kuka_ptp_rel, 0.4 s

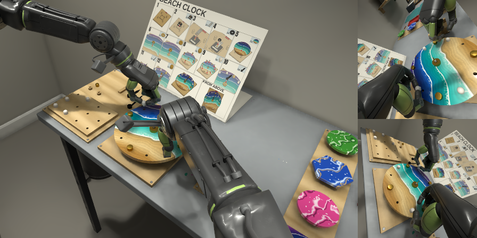R joints 103 31 -102 104 89 -46 18, 470 2 64, 0 0 -100, 52 85 0, 8, tips 18 31 106, 18 63 108, 6 44 74, -10 41 66, -21 39 59. L joints 111 52 -116 100 103 -42 -3, 522 183 55, 0 1 -100, -68 73 1, 2, tips 17 -34 106, 19 -57 108, 7 -45 63, -10 -43 56, -22 -42 51. Torso joints 337. Base. Camera 204 -349 571, 48 56 -68, 79 -61 6

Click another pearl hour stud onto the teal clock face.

R: PTP_REL {A1 -1.83, A2 0.14, A3 -0.89, A4 0.15, A5 -2.38, A6 1.37, A7 0.58}
R: GRIP(7.8)
L: PTP_REL {A1 -1.45, A2 0.12, A3 -0.40, A4 0.23, A5 -1.35, A6 1.43, A7 0.30}
L: GRIP(0.0)
